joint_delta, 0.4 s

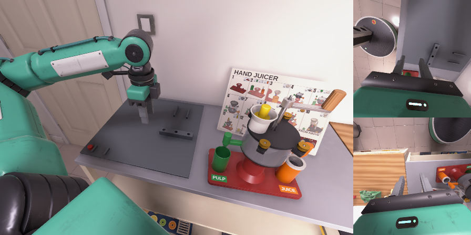R joints 120 60 -93 95 -72 111 -172, 545 -390 362, 0 0 -100, -50 87 0, 43. L joints 120 79 -100 131 107 -101 -13, 390 362 240, 0 0 -100, 92 40 0, 40. Torso joints 545. Base. Head 36 40. Camera 123 50 566, 62 45 -64, 59 -81 0

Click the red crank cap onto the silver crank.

R501499500498500501499500 L482685493512418453325500 T499 B500500500 E500500
